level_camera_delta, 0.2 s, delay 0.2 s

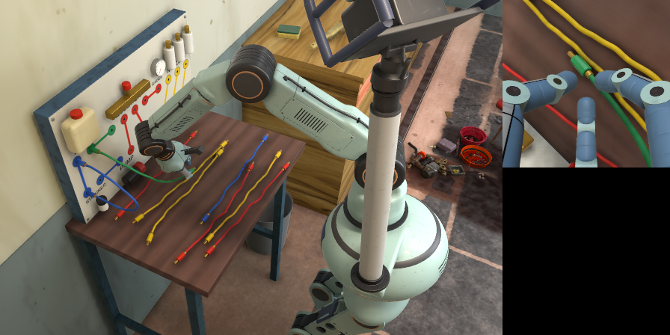R -199 1054 1081, 23 87 45, -40 50 -77, 20, tips 0 -18 147, 15 9 146, -16 9 147. Base. Camera 1948, 0 70 72, 100 -1 0

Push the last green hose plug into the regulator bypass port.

R508523514500499500501t500500500i500500500m500500500 B500500500
